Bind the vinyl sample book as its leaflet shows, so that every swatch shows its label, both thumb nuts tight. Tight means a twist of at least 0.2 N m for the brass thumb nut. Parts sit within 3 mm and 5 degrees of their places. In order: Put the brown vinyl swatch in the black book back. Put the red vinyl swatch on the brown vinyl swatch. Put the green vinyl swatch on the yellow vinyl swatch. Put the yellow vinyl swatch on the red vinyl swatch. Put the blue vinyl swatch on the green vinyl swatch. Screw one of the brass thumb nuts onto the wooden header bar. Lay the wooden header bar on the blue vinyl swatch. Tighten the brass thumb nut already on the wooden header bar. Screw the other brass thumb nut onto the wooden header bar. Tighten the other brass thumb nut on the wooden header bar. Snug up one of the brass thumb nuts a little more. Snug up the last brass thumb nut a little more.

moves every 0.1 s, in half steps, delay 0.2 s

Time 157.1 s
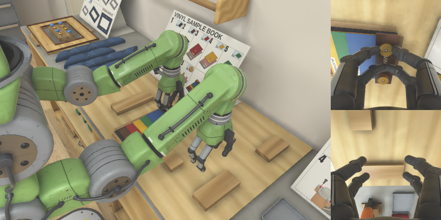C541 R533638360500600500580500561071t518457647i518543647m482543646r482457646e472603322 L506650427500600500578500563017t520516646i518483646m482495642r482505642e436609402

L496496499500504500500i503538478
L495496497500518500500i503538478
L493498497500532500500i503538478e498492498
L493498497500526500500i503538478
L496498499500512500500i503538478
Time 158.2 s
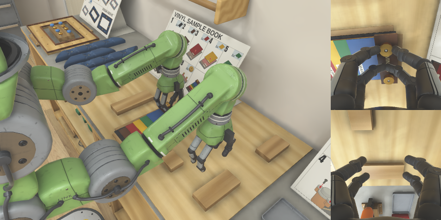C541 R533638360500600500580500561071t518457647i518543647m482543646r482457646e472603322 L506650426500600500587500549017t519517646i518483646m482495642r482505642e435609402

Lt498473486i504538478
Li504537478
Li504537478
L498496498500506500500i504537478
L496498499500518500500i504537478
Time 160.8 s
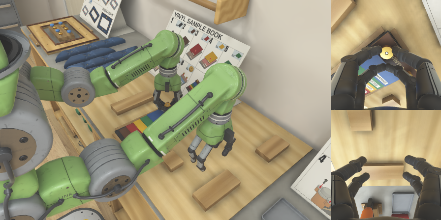C541 R533638360500600500580500561071t518457647i518543647m482543646r482457646e472603322 L503649427500600500600500495016t518517646i518485645m482495642r482505642e434611402

Lt499472486i506534481
Li506534481
Lt500476489i505530485m500521488r500480488
L497498493t500490496i502513495m500509496r500491496
L496498491t500501500i500501500m500499500r500501500
L496498491i500499500m500498500r500502500
Lt499501500i500499500m500497500r500503500e500492498
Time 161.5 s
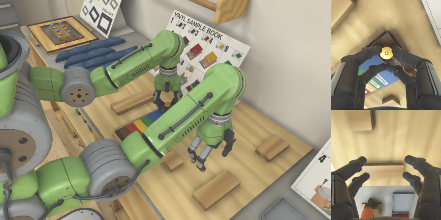C541 R533638360500600500580500561071t518457647i518543647m482543646r482457646e472603322 L503649427500600500600500495017t519518647i518485646m482495642r482506642e434611402

Lt499500500i500498500
Lt499502499i500496499m500495500r500505500
L497486496t500506499i500491500m500487503r500513503
L500468498t500507499i500491500m500486503r500514503
L510466490500474500500t501504500i500495501m500488503r500512503
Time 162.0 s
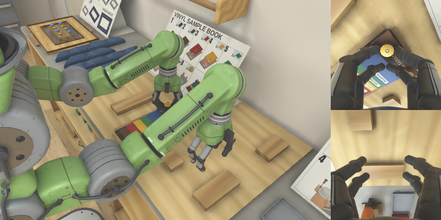C541 R533638360500600500580500561071t518457647i518543647m482543646r482457646e472603322 L503649426500600500600500495024t518522647i518481646m482491643r482509642e433610401

L523476479500442500500t500499500
L533488469500416500500m500496501r500504501
L538494466500404500500t500498500r500502501
L540498466500398498500
L539498470500396498500
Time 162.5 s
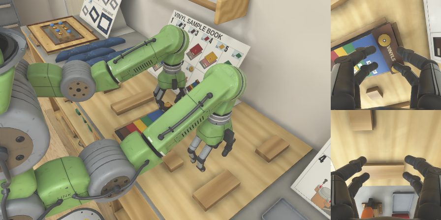C541 R533638360500600500580500561071t518457647i518543647m482543646r482457646e472603322 L507644422500600500595500530036t518526646i518474647m482476646r482524646e437603400

L536498473500396498500
L532498476500402500500
L523504479500420498500
L515512485500440498500
L507522493500466498500
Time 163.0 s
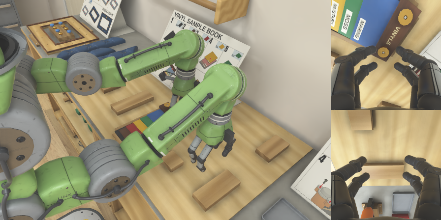C541 R533638360500600500580500561071t518457647i518543647m482543646r482457646e472603322 L519644414499600500528500596035t518525646i518474647m482475646r482525647e444594397

L502526498
L496520501500498500500
L496508501
hold
hold
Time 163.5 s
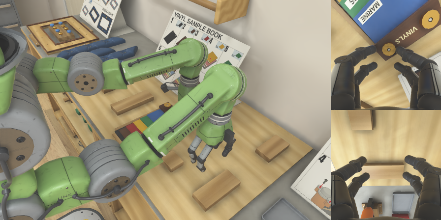C541 R533638360500600500580500561071t518457647i518543647m482543646r482457646e472603322 L520649412500600500507500600035t518525646i518474647m482475646r482525647e445595397

L498498500t500496500i500505500m500504500r500495500
L499500504t500490500i500510500m500509500r500490500
L499500506t500491500i500512500m500511500r500488500
L499500504500502498500t500499500r500492500
Lt500494497i500509496m500507497r500492496
L496500501t500485493i500521489m500517491r500482490
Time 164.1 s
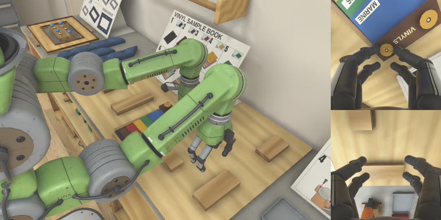C541 R533638360500600500580500561071t518457647i518543647m482543646r482457646e472603322 L520649413500600500507500600022t518520647i518482648m482485646r482515647e445595397

Lt500475488i500532481m500528483r500472483
L498498500500506500500t500475488i500533481m500525485r500476485
L497498496500530500500t500473487i500536480m500523487r500478487
L495498493500554500500
L495498493502544500500
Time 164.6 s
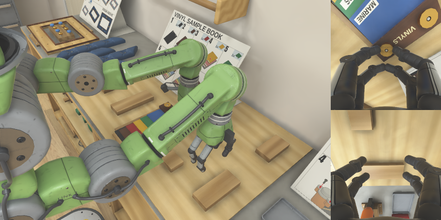C541 R533638360500600500580500561071t518457647i518543647m482543646r482457646e472603322 L520650413500600500515500599019t519518646i518483646m482494641r482504641e445596397

Li500534480
L494498499500504500500
hold
hold
L496498501
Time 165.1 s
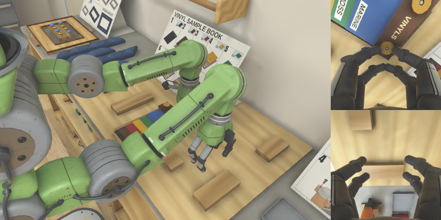C541 R534638360500600500580500561071t518457647i518543647m482543646r482457646e472603322 L521650412501600500534500594016t519517645i518485645m482495642r482505641e445597397

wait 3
L494498501t500478490i500530484m500519489r500481489
L492498502t500491497i500513495m500509496r500492496
Lt500501500i500500501m500499500r500501500
Lt500501500i500499500m500498500r500502500
Lt500501500i500499500m500497500r500502500
L496500503500498500500t500501499i500499499m500497500r500502500
Lt500503499i500496499m500495500r500505500
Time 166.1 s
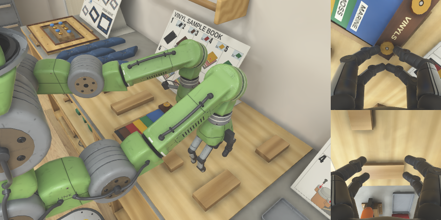C541 R533638360500600500580500561071t518457647i518543647m482543646r482457646e472603322 L520649412501600500534500594022t519520646i518482646m482492642r482507642e444597397

L496498501500494500500t500505500i500495500m500489503r500512503
L493496507500468500500t500504501i500495500m500488503r500513504
L492496514500444500500t500501501i500497501m500490504r500511504
L494496511500456500500
L497498505500482500500m500497501r500504501
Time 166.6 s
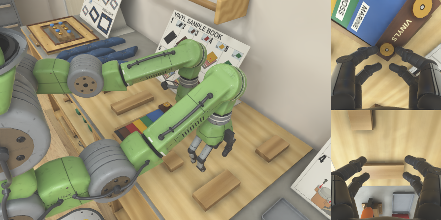C541 R533638360500600500580500561071t518457647i518543647m482543646r482457646e472603322 L520649413501600500520500598032t519525646i518477646m482481645r482519645e444596397

hold
hold
L498498498500500500500t500498500i500503500m500502500r500498500
Lt500492500i500509500m500508500r500492500
L500498498t500488500i500512500m500511500r500489500
L500500498t500492500i500508500m500507500r500492500
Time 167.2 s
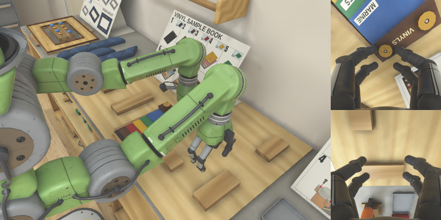C541 R533638360500600500580500561071t518457647i518543647m482543646r482457646e472603322 L519649414500600500506500600030t519523646i518477647m482478646r482523646e444595398

Lt500495497i500511495m500508496r500493497
Lt500485492i500525487m500519490r500482490
Lt500477487i500536479m500528483r500472483
L500498500500502500500t499476487
L500498498500506500500t499473487i500537479m500523487r500477487
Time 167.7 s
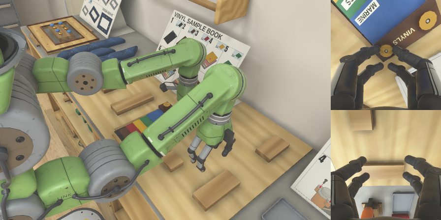C541 R533638360500600500580500561071t518457647i518543647m482543646r482457646e472603322 L520649414500600500506500600019t519518646i518483646m482494641r482506642e444595398

L498498498500514500500
L497496494500534500500
L497496493500548500500t500480491i500530485m500515492r500484492
L498496492500538500500t500481491i500530485m500516491r500483491
Lt500478490i500532483m500519489r500480489
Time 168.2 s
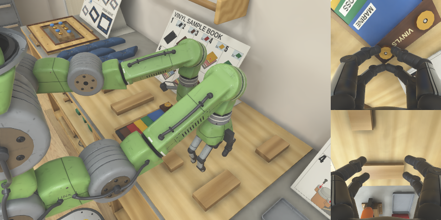C541 R533638360500600500580500561071t518457647i518543647m482543646r482457646e472603322 L519650414500600500522500598014t518515645i518484646m482496641r482506642e444596397

Lt499476488i500535480m500523486r500477486
hold
L498498498
Lm500522486
hold
hold
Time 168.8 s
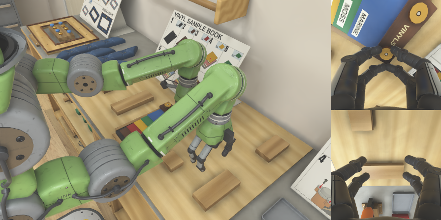C541 R533638360500600500580500561071t518457647i518543647m482543646r482457646e472603322 L519650413499600500533500594014t519515645i518485645m482496641r482506642e444597397

L502498498t500479490i500530485m500519489r500480489
L504496497t500491497i500513495m500509496r500491496
L503496495t500501500i500500501m500499500r500501500
Li500499500m500498500r500502500
Lt499501500i500499500m500497500r500503500
L502496498t499501499i500498499
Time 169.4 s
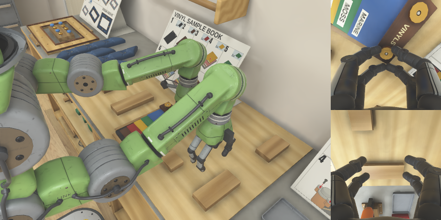C541 R533638360500600500580500561071t518457647i518543647m482543646r482457646e472603322 L519649413499600500533500594018t519518646i518483647m482494642r482508643e444596397

L500484498t499503499i500496499m500495500r500505500
L496470503t500508500i500492500m500487503r500512503
L483468519500502498500t500508500m500485503r500514503
L469478541500504498500t500504501m500488503r500511503
L456488559500504500500m500493502r500507502
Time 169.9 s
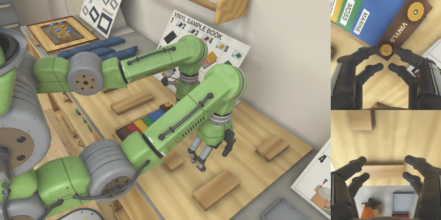C541 R534638360500600500580500561071t518457647i518543647m482543646r482457646e472603322 L519645414500600500534500594033t519525646i518476646m482483644r482518645e444595398

L455496564500504500500
L463508552500504500500t500499500m500498501
L474516535500504500500
L487524517m500499500
L495526505m500499500
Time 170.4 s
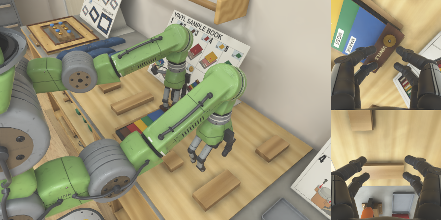C541 R533638360500600500580500561071t518457647i518543647m482543646r482457646e472603322 L510645427501600500537500593035t519526646i518475646m482476646r482525647e437598403

L498518498
hold
hold
hold
L496498501t500495500i500505500m500505500r500495500
L496500501t500489500i500511500m500511500r500489500
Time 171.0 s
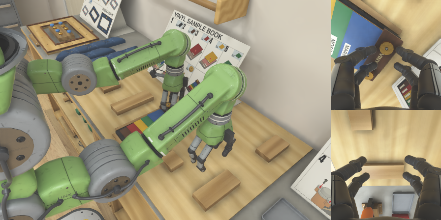C541 R533638360500600500580500561071t518457647i518543647m482543646r482457646e472603322 L509649428501600500538500593035t519526646i518475646m482475646r482525647e437600403

L496500501t500488500i500511500m500512500r500488500
L496500501t500492500m500508500r500493500
L496500501500500502500t500495497i500508496m500507496r500493496
Lt500485491i500523488m500519489r500481489
Lt500477487i500534480m500528482r500472482
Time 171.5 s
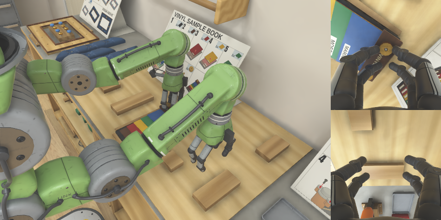C541 R533638360500600500580500561071t518457647i518543647m482543646r482457646e472603322 L509649428501600500538499593020t519518648i518481647m482486646r482514647e437600403

L496498501500502500500t500476487m500523486
L496498501500506498500t500474488i500535481m500522488r500477487
L496498499500514498500m500522488
L495496495500532500500
L493498493500548500500
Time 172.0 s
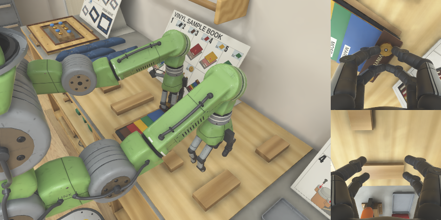C541 R533638360500600500580500561071t518457647i518543647m482543646r482457646e472603322 L509650428500600500540500591017t519517645i518483645m482495641r482505641e437600403

L495498495500536500500
L495498497500516500500
hold
L498498500
Lt499480491i500528486m500517490r500483490
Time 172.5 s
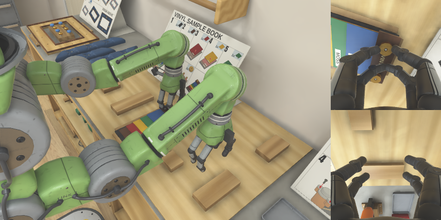C541 R533638360500600500580500561071t518457647i518543647m482543646r482457646e472603322 L508649427500600500561500579018t520516646i518483646m482495641r482505641e436601402

Lt499493497i500510496m500506497r500494497
Lt500501500i500500501m500499500r500501500
Lt500502500i500499500m500499500r500501500
Lt500502500i500499500m500499500r500501500
Lt500502500i500499499m500498500r500502500
L498496498t499505500i500495499m500492501r500508501
L498478500t499511500i500488500m500482503r500518503
L490458502t499516501i500483501m500476504r500524504
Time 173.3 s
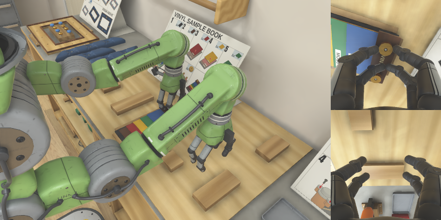C541 R533638360500600500580500561071t518457647i518543647m482543646r482457646e472603322 L508649427500600500562500579025t520520646i518479646m482492642r482508642e436601402

L464454513t499518500i500482500m500475503r500526503
L433464525t499513500i500487500m500480501r500520501
L407474536m500488501
L394482543r500506500
L392488543m500497500
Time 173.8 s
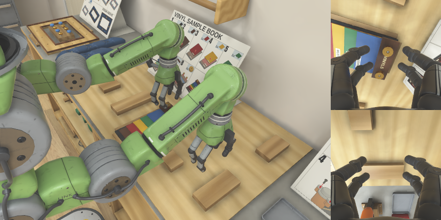C541 R533638360500600500580500561071t518457647i518543647m482543646r482457646e472603322 L499641431501600500562499579066t519541646i518459646m482461646r482539646e428599403

L400490540
Re502502502 L420492531e450490495
L443496523
L470498512r500501500
hold
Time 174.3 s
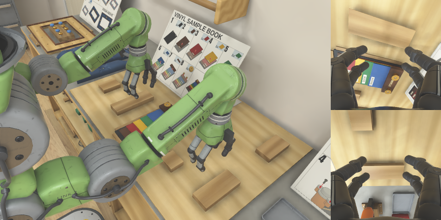C541 R533638360500600500580500561071t518457647i518543647m482543646r482457646e472603322 L476637441501600500562499579069t518543646i518457646m482457646r482542646e412599401

hold
hold
hold
hold
hold
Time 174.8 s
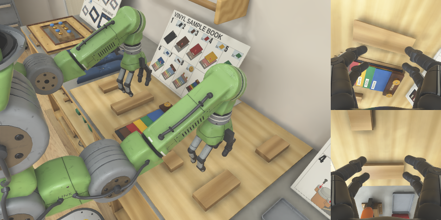C541 R533638360500600500580500561071t518457647i518543647m482543646r482457646e472603322 L473638442500600500562500579069t518543646i518457646m482457646r482543646e412599401

hold
hold
hold
hold
hold
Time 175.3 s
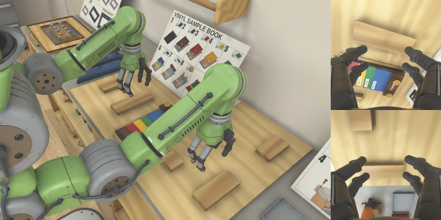C541 R533638360500600500580500561071t518457647i518543647m482543646r482457646e472603322 L473638442500600500562500579069t518543646i518457646m482457646r482543646e412599401

hold
hold
hold
hold
hold
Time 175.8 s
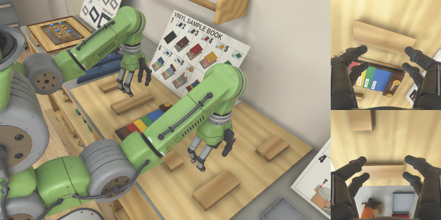C541 R533638360500600500580500561071t518457647i518543647m482543646r482457646e472603322 L473638442500600500562500579069t518543646i518457646m482457646r482543646e412599401

done
